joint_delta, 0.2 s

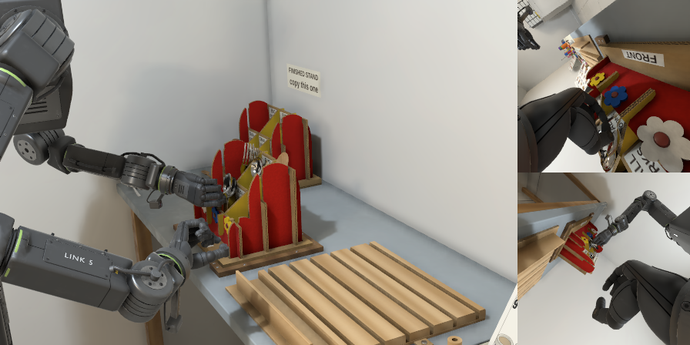R joints -49 39 16 103 -19 56 -33, 318 -329 149, 99 13 -1, -13 98 12, 6, tips 14 26 90, 15 53 92, 5 36 62, -9 34 55, -18 33 50. L joints -4 29 -47 110 -43 -18 -28, 437 41 93, 98 6 -18, -3 99 15, 0, tips 15 -31 90, 17 -43 92, 5 -37 54, -9 -36 48, -18 -35 44. Torso joints 826. Base. Camera 20 -1359 612, 32 90 -31, 93 -35 -6

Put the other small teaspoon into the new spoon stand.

R500500500500500500500501t500500500i500499500m500500500r500500500l500500500 L490491510487486514504500t500501500i500499500m500500500r500500500l500500500 B500500500
